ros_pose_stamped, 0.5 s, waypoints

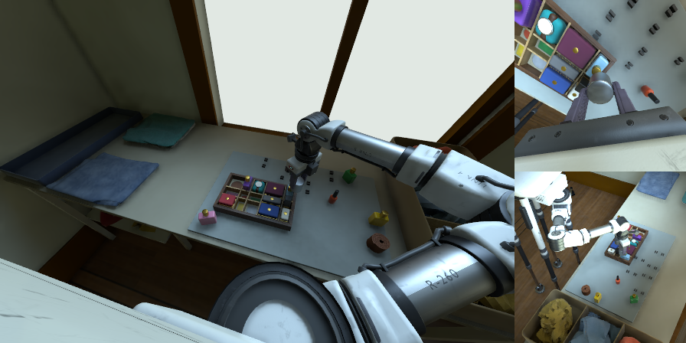R 658 -19 146, 0 0 -100, 79 -62 0, 44. Base. Camera 247 21 620, 65 18 -74, 26 -97 0
pose: {position: {x: 0.6582, y: -0.0194, z: 0.1462}, orientation: {x: -0.899, y: -0.437, z: -0.001, w: 0.001}}
gripper: {position: 0.0440}
base: {forward: 0.0000, left: 0.0000, turn_left: 0.000}

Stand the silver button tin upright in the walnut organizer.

pose: {position: {x: 0.5854, y: 0.1032, z: 0.1345}, orientation: {x: -0.876, y: -0.482, z: 0.001, w: 0.003}}
gripper: {position: 0.0340}
